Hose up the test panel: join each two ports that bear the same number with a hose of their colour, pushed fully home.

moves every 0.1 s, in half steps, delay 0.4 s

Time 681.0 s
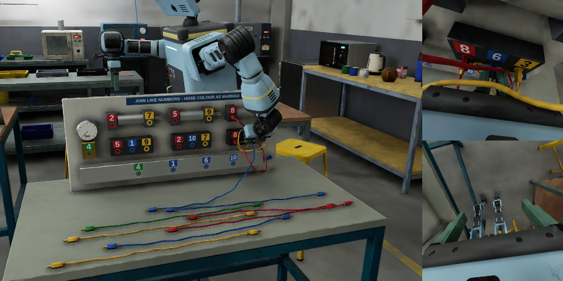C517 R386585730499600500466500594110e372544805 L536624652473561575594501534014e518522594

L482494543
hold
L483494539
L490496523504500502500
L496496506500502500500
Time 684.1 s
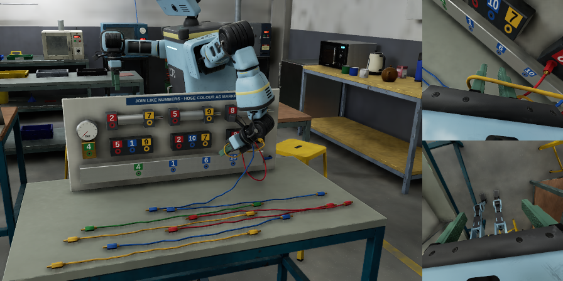C517 R386585732499600499466500594110e372544805 L508626619439564547561500579023e518518595

L483508489
hold
hold
L487506489504502496497
hold
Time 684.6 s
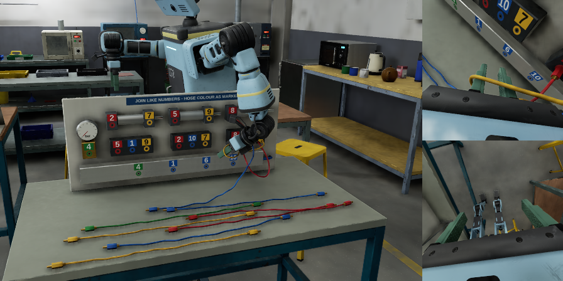C517 R385585731499600500466500594110e372544805 L508627618436564543557501582024e519519595

L492504495
L492502495
L492502495
hold
L494504496
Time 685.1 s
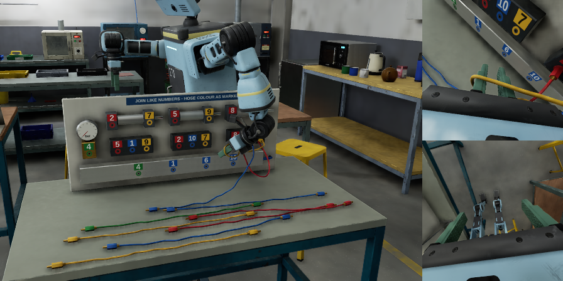C517 R386585731499600499466500594110e372544805 L508626618436563543557501583020e519518595

L496502498
L496502498
L498500496502506498500
L507494491502512498500
L517486485500520498500
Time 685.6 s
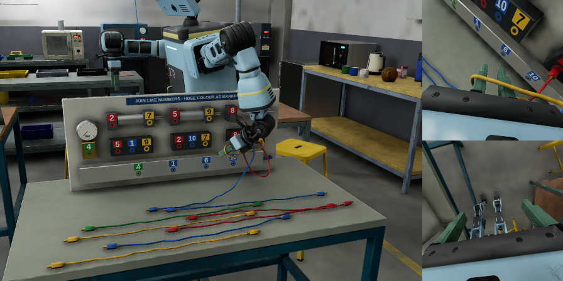C517 R386585731499600499466500594110e372544805 L509626619436563544557500582021e519518596

L530480480500530498500
L536474475502538498500
L538472473502540498500
L539474469500540498500
L537476463500538500500
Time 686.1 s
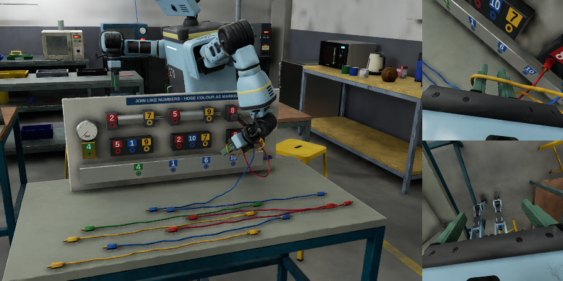C517 R386585731499600499466500594110e372544805 L512624617441564550565500576021e518517596

L534478459500538500500
L532482453500538498500
L526484448500538498500
L519486447500532500500
L511488447500526500500
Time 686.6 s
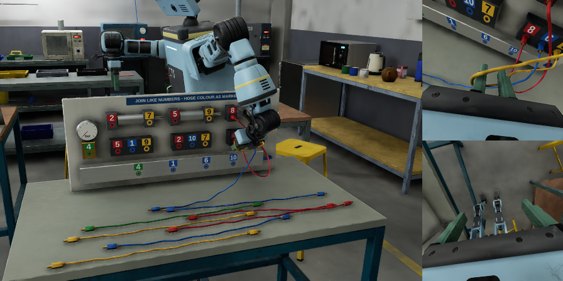C517 R386585731499600499466500594110e372544805 L522617609462564567587500549021e514514596

L505492446498520500500
L498494448496514500500
hold
L488496453
hold
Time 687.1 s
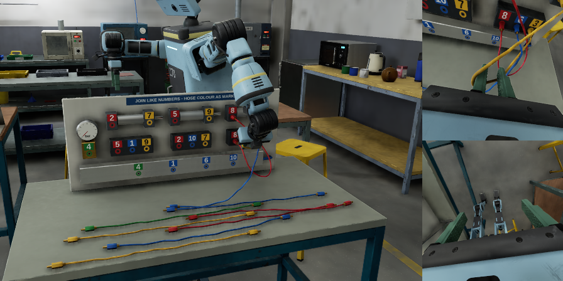C517 R386585732499600499466501594110e372544805 L530613603484563576598499521020e512516595

hold
hold
hold
hold
L490486453492510499500
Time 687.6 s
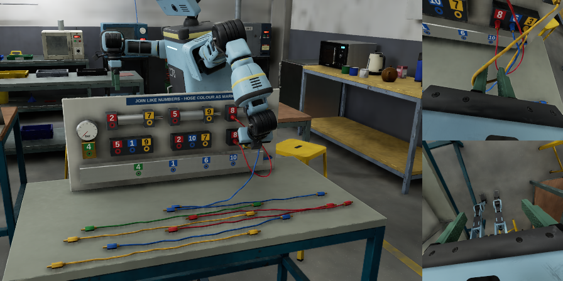C517 R386585732499600499466501594110e372544805 L531613603487562577598498518020e512516595

L494472455492518501500
L497458460494526501500
L502448458494532501500
L504440454492534501500
L502438450492532501500
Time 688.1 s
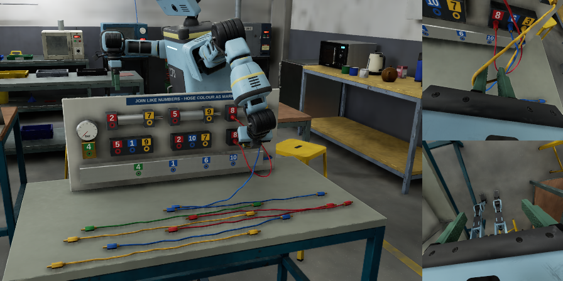C517 R386585732499600499466501594110e372544805 L531611603490562578599498514020e511516595

L502446458496524500500e469466515
L504464476498516500500
L503472484500510500500
L501482488
L501492490500502500500
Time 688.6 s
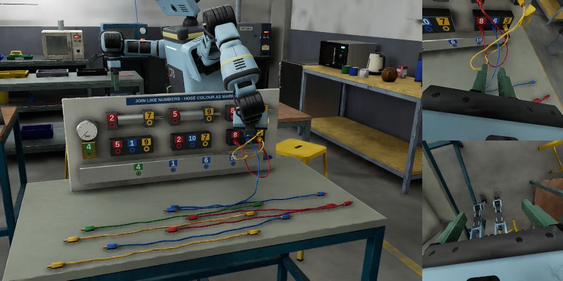C517 R385585730499600500466500594110e372544805 L532598596509564576599500489022e504505598

hold
hold
hold
hold
hold
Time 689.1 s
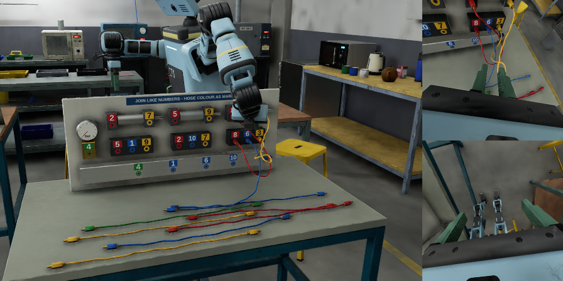C517 R386585731499600500466500594110e372544805 L533592592514564575599499483022e502503600

hold
hold
hold
hold
hold
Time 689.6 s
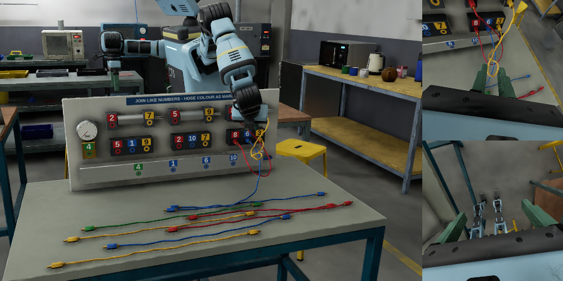C517 R386585731499600500466500594110e372544805 L533592592514564575598499483022e502503600

hold
hold
hold
L498502500
L492508499500492500500
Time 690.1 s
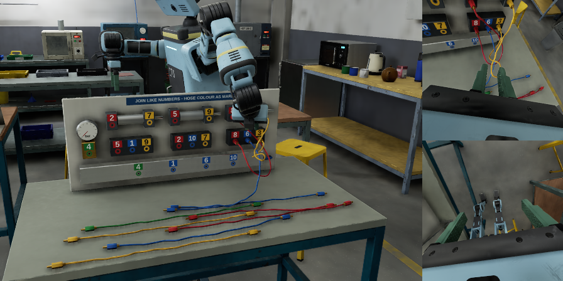C517 R386585731499600500466500594110e372544805 L533592592514564575598499483022e502503600

L484514497500484500500
L472522494500474500500
L464530493500466500500
L462534495498464500500
L462534495498464500500
L462532493500464500500
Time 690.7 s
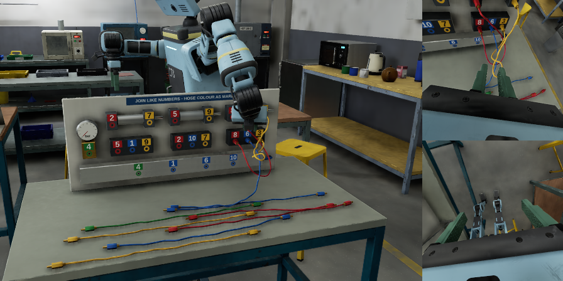C517 R385585731499600500466500594110e372544805 L531594592509564576599499489022e503504599

L460532493500462500500
L460532493498462500500
L462532493498464500500
L462532493498464500500
L462532493498462500500
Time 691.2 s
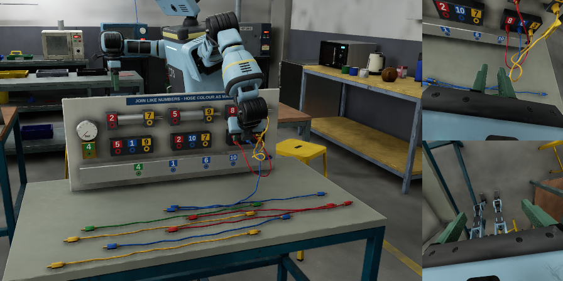C517 R386585731499600500466500594110e372544805 L521602590484564575598499522022e507511596

L463532491498462502500
L463532491500464502500
L462534493500464500500e506514497
L462532493498464500500e504508498
L462532493498464500500e506508499
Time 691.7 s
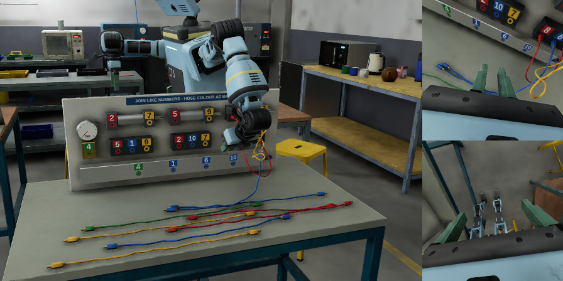C517 R386585731499600500466500594110e372544805 L510611588459565564584499555022e511515595

L463532491498464500500
L463532491500462500500
L463530491500462500500
L463532491498464500500
L462532493498464500497
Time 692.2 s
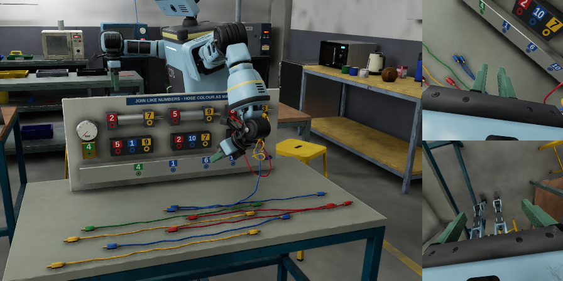C517 R385585731499600499466500594110e372544805 L499620585439564546560500580022e514518594

L462532493500464500500
L465532491500464500500
L465532491498464500500
L463532491498464500500
L463532491500462500500
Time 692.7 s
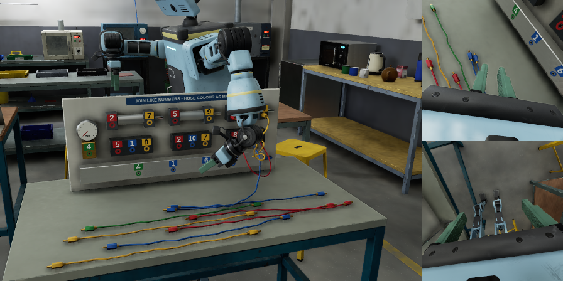C517 R385585731499600500466500594110e372544805 L489629583427564522528500596019e517521594

L465530491500464500500
L469526491498468500500
L473522492498472500500
L480518494500480500500
L486512495500486500500
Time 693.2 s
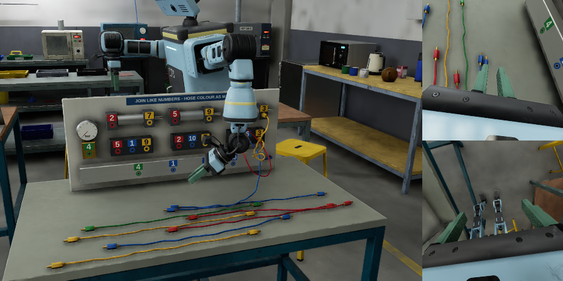C517 R386585731499600500466500594110e372544805 L479638580424564495493499600019e521526594

L492506497
hold
hold
L496514498500506500500
L488532495500512500500
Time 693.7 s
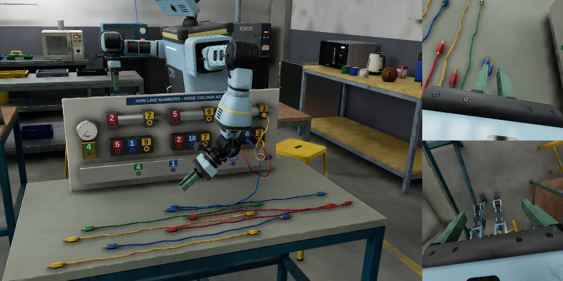C517 R386585731499600500466500594110e372544805 L472643579427564478470499596019e523532593

L480554494500520500500
L479566492500522500500
L488556495500514500500
L496534500500506500500
L500516502
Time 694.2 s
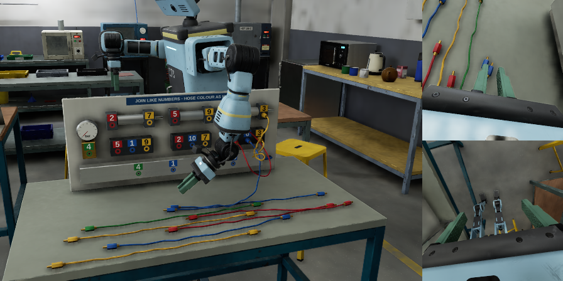C517 R386585731499600500466500594110e372544805 L471647578426564480474499597019e524536593

L500504500
hold
hold
L499500506
L497500512
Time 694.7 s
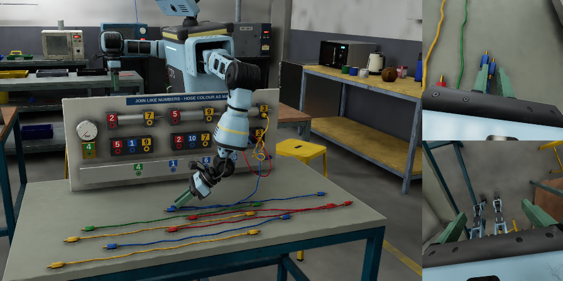C517 R386585731499600500466500594110e372544805 L467659577424564489485499599019e524549593

L499500514
L499500512
L499504506
L500508502
L500510502
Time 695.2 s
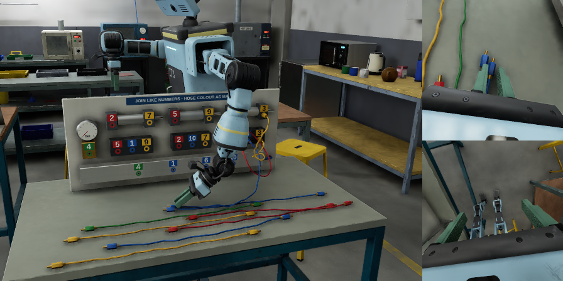C517 R386585731499600500466500594110e372544805 L467659578424564489485500599019e524549593

L500512502
hold
hold
hold
L500500500500500500482
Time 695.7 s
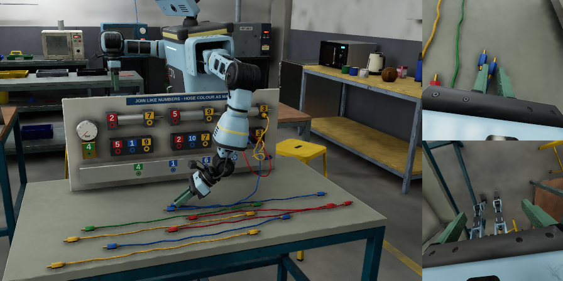C517 R386585731499600500466500594110e372544805 L467660580424564489485500599019e524549593

hold
hold
hold
hold
hold
L504478500
